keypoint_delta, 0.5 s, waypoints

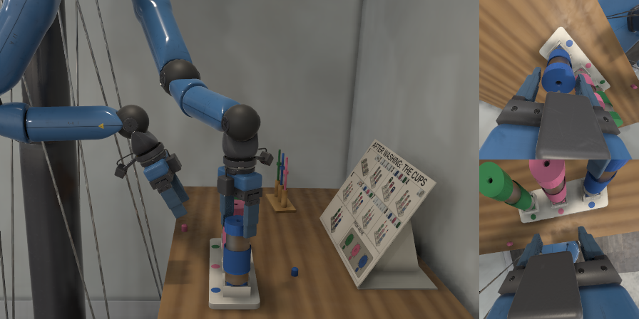R -124 412 1077, 48 88 6, 5 5 -100, 73. L 11 415 973, 1 100 1, -61 0 79, 70. Base. Camera 586, 1 27 96, 100 -3 0

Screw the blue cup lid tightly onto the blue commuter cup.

R500500500 L499501500467501419536498581 B500500500
